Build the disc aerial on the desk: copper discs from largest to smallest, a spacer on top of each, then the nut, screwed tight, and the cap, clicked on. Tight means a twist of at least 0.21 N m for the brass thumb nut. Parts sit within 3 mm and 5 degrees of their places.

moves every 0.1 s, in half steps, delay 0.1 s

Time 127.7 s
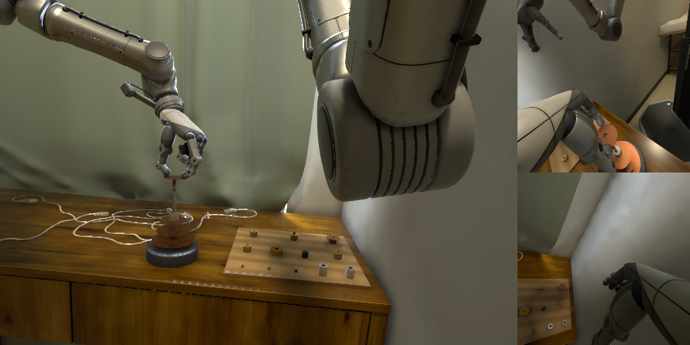C511 R548487395500600500569500573104t509490633i525612635m507613635r489613631e529501319 L461534418491597479412502547022t515478623i518426624m507452568r489454560e370448422

L500504496
hold
L500500498
hold
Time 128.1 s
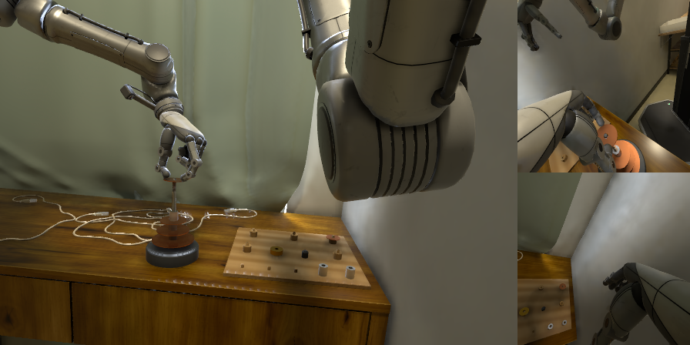C511 R548487395500600500569500573104t509490633i525612635m507613635r489613631e529501319 L461535418491597479412502547022t515478623i518426624m507452568r489454560e370448422

hold
L502508496
L502518496
L500522498
L500522498
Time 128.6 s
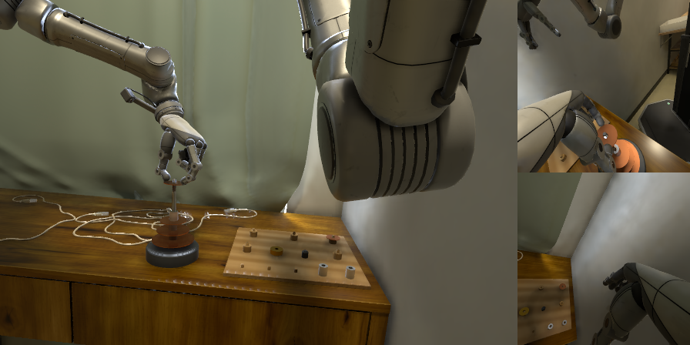C511 R548487395500600500569500573104t509490633i525612635m507613635r489613631e529501319 L462538418491597479412502547022t515478623i518426624m507452568r489454560e371451421

L500520496
L500514498
L500506498
hold
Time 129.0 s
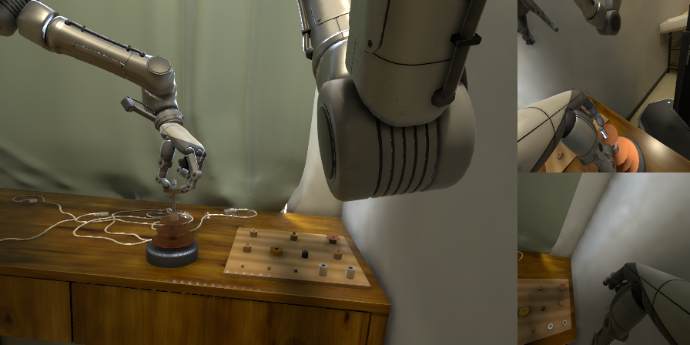C511 R548486395500600500569500573104t509490633i525612635m507613635r489613631e529501319 L462541418491597479412502547022t515478622i518426624m507452568r489454560e371453421

hold
L500504498
L502502498
L500502498
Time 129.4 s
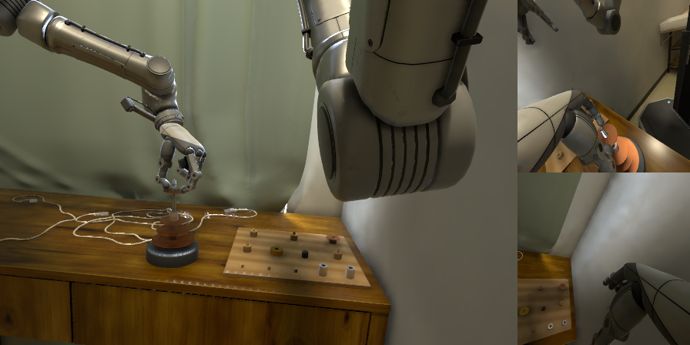C511 R548487395500600500569500573104t509490633i525612635m507613635r489613631e529501319 L461542418491597479412502547022t515477622i518426624m507452568r489454560e371453421

L498496498
L498496496
L499496494
L501498494
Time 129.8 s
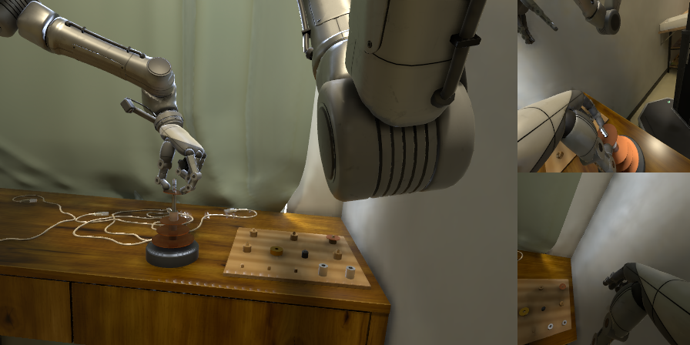C511 R548487395500600500569500573104t509490633i525612635m507613635r489613631e529501319 L461542418491597479412502547022t515477622i518426624m507452568r489454560e371453421

hold
L502498496
L502498498
hold
L500500498
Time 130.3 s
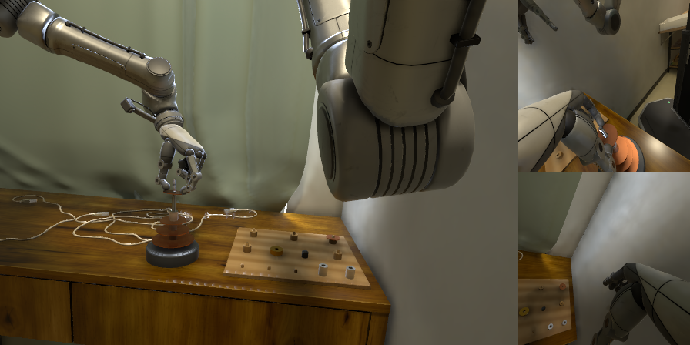C511 R548487395500600500569500573104t509490633i525612635m507613635r489613631e529501319 L462542418491597479412502547022t515477622i518426624m507452568r489454560e371453421

hold
hold
L500498496
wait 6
L500510496
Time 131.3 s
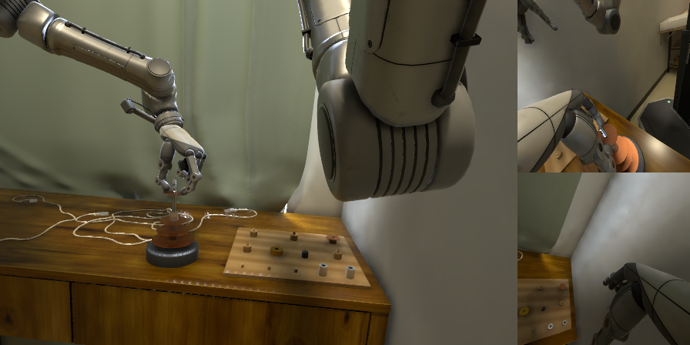C511 R548487395500600500569500573104t509490633i525612635m507613635r489613631e529501319 L461542418491597479412502547022t515477622i518426624m507452568r489454560e371453421

L500524496
L500534496
L500536496
L502528496
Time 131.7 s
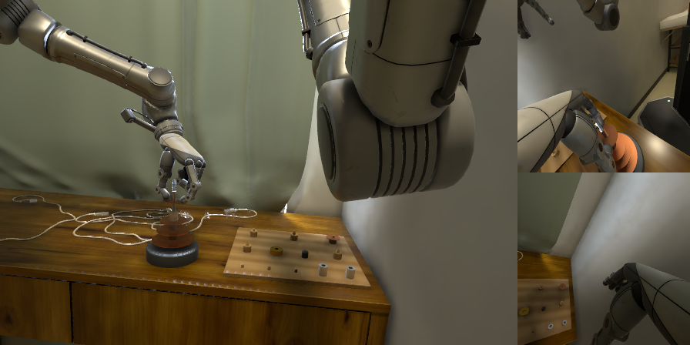C511 R548487395500600500569500573104t509490633i525612635m507613635r489613631e529501319 L461549417491597479412502547022t515477622i517426624m507452568r489454560e373458420

L502520496
L500510496
hold
hold
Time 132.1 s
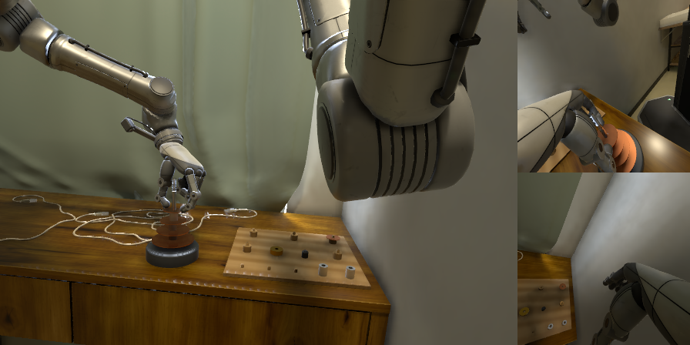C511 R548487395500600500569500573104t509490633i525612635m507613635r489613631e529501319 L462552417491597479412502547022t515478622i518426624m507452568r489454560e373460419

Lt500491498m500499500
Lt501493499i501505498m500500503r500501502
Lt500497499i500499499m500502507r500502506
Lt500500499i499495500m500500508r500503508
Lt500501500i499494500m500500507r500502507
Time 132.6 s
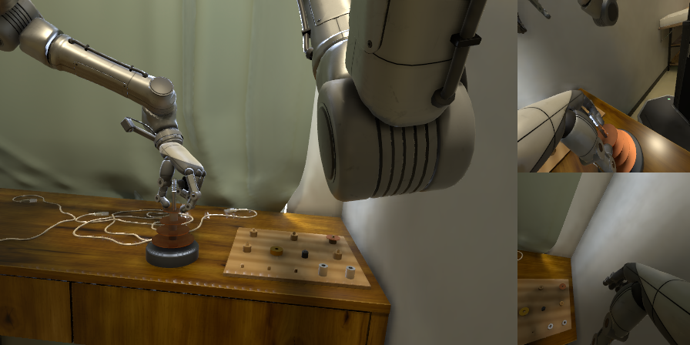C511 R548487395500600500569500573104t509490633i525612635m507613635r489613631e529501319 L461552417491597479412502547022t515477622i517425623m507453574r489456566e373460419

Lm500500506r500500505
L502494498i500502500
L502478498i501505500
L500456498t500499500
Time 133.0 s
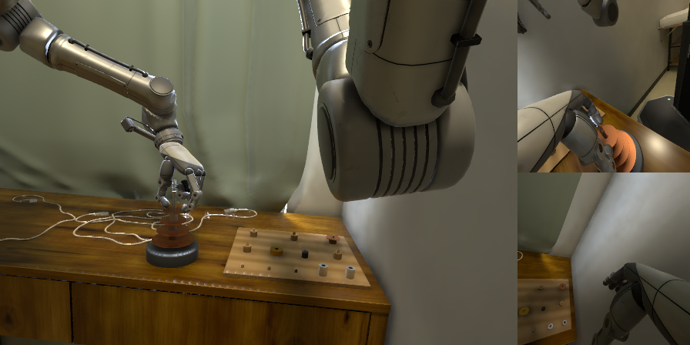C511 R548487395500600500569500573104t509490633i525612635m507613635r489613631e529501319 L462550417491597479412502547024t515478622i517423623m507453580r489456571e373459419

L500426500t500498500i500501500e491450515
L506406503t500494499i500503499m500500499r500500499e490438517
L520408502498494500500t500497500i500502500m500500501r500500501e497448516
L540426498496486500500t501495500m500500501r500500501
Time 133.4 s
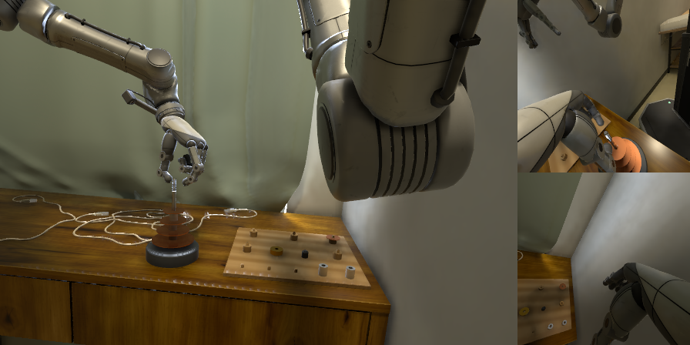C511 R548487395500600500569500573104t509490633i525612635m507613635r489613631e529501319 L463533418491597479411502546018t516474622i518427623m507453580r489456571e371447422

L570456494494476499500t500498500i500502500m500499500r500500501
L593486489494468499500t500495499i501505499m500500497r500500498
L607504486494466499500t500501500i500500501m499500500r500500499
L607514486494466499500t500500501i500499500m500500501
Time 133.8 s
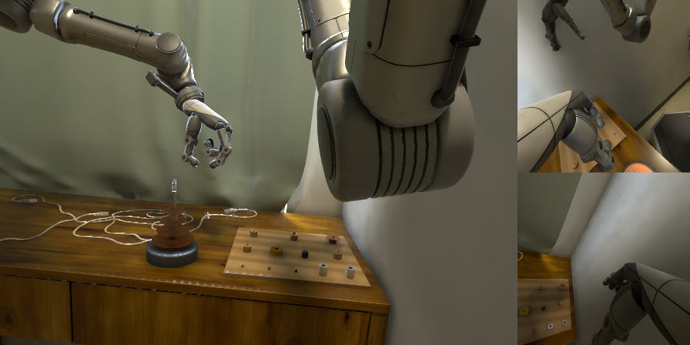C511 R548487395500600500569500573104t509490633i525612635m507613635r489613631e529501319 L482528417496596474403504526013t516471622i518430623m507453579r489456570e378454425

L601528487496464498500t500500501r500500501
L593540487496464496500i500499500
L591548486496466496500
L591556486496466498500
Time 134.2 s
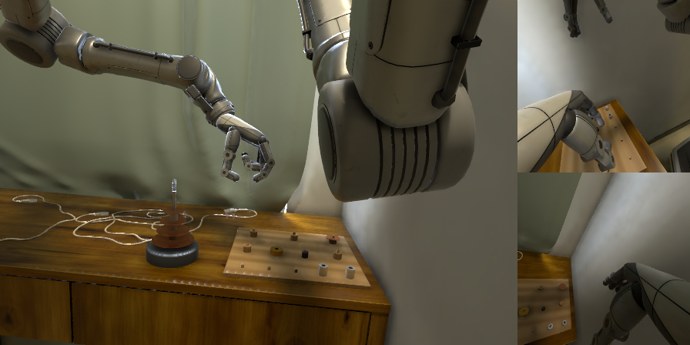C511 R548487395500600500569500573104t509490633i525612635m507613635r489613631e529501319 L503536415504595469400505500015t516471623i518427624m507453580r489456571e391472423

L591560488496466498500
L591562488496466498500
L593562485498466498500
L589560486498468498500
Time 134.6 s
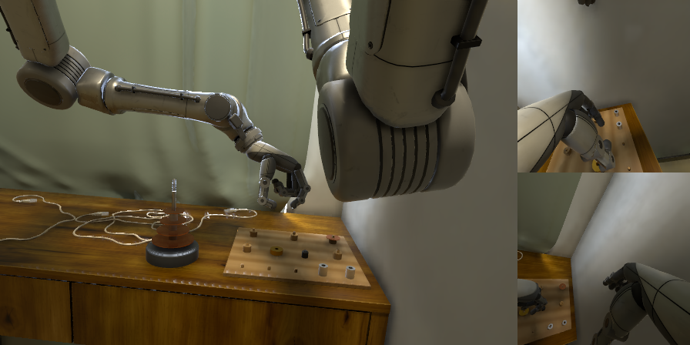C511 R548487395500600500569500573104t509490633i525612635m507613635r489613631e529501319 L524549413513593467403504476015t516471623i518427624m507453580r489456571e406492412

L577562487498470498500
L563562488498474498500
L537558491
L514550495
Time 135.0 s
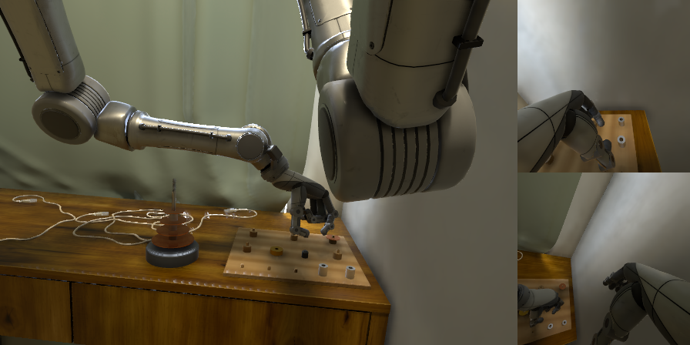C511 R548487395500600500569500573104t509490633i525612635m507613635r489613631e529501319 L538562411519592466408504460015t516471623i518427624m507453580r489456571e419503400

L504530498504498500500
L500510498
hold
hold
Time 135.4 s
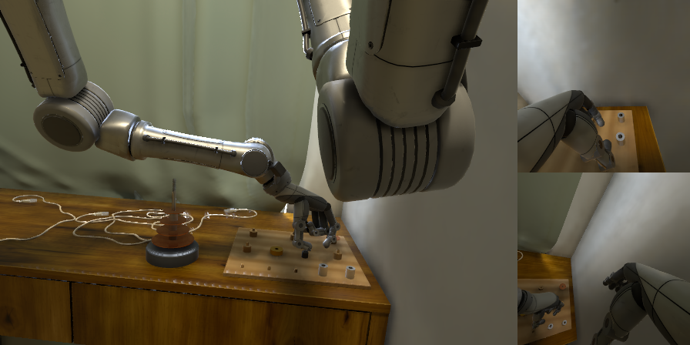C511 R548487395500600500569500573104t509490633i525612635m507613635r489613631e529501319 L538566411519593468409505459015t516471623i518427624m507453580r489456571e420505398

hold
hold
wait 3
L505504486
L510512475
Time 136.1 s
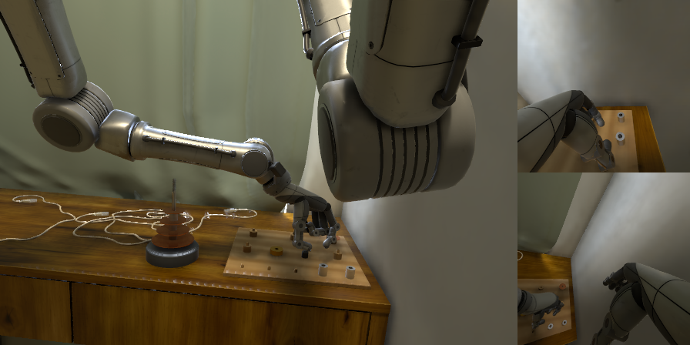C511 R548487395500600500569500573104t509490633i525612635m507613635r489613631e529501319 L538566411519593468409505459015t516471623i518427624m507453580r489456571e421505398

L511520471500500500500
L511522469
L508522477
L503522488
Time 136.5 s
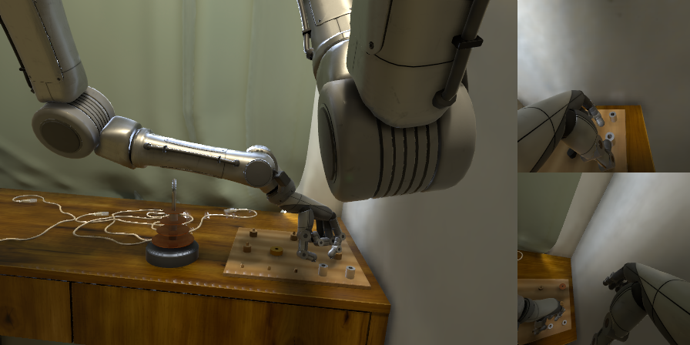C511 R548487395500600500569500573104t509490633i525612635m507613635r489613631e529501319 L540571405519593468409504459015t516471623i518427624m507453580r489456571e423508393

L502520496
L500518498
L500510498
hold
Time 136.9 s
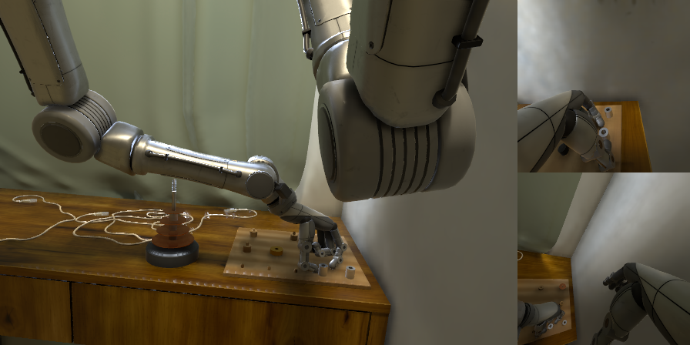C511 R548487395500600500569500573104t509490633i525612635m507613635r489613631e529501319 L541575404519593468409505459015t516471623i518427624m507453580r489456571e425509392

hold
Lt501498500i500502500
Lt501494500i500505500
hold
Lt501494500i501505500
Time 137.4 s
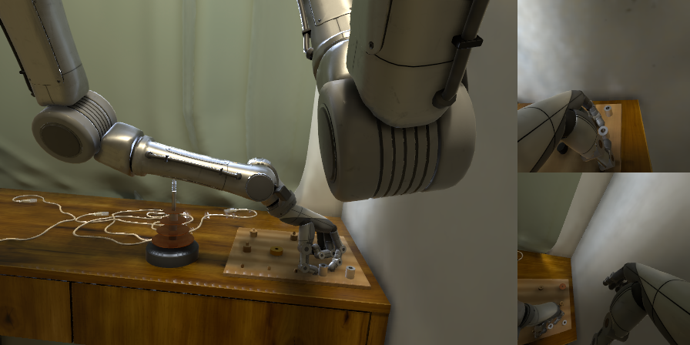C511 R548487395500600500569500573104t509490633i525612635m507613635r489613631e529501319 L541575404519593468409505459010t517467623i518430624m507453580r489456571e425509392

Lt501494500i501505500
Lt501494500i501505500
Lt500498499i500502499
Lt500495497i500505497m500500498r500500498
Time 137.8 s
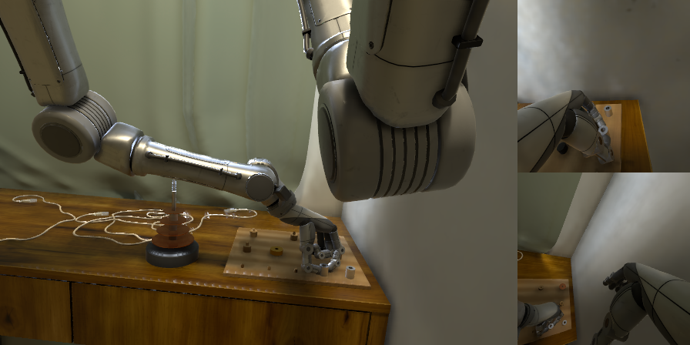C511 R548487395500600500569500573104t509490633i525612635m507613635r489613631e529501319 L541575404519593468409505459004t517463623i519434625m507453580r489456571e425509392

Lt501491496i501509495m500500496r500500497
Lt501490497i502510496r500500497
Lt501490497m500500497r500500497
L500492498t501490497m500500497r500500497
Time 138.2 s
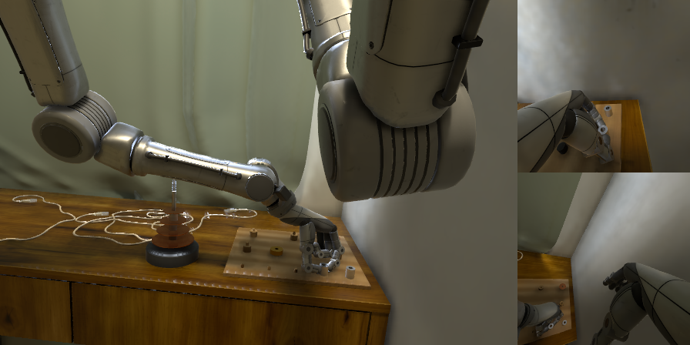C511 R548487395500600500569500573104t509490633i525612635m507613635r489613631e529501319 L541575404519593468409505459003t518462622i519435623m507453576r489456568e425509392

L500484498t501490497m500500497r500500497
L500474498t501491497m500500497r500500497
L500466498t501491497m500500497r500499497
L500466498
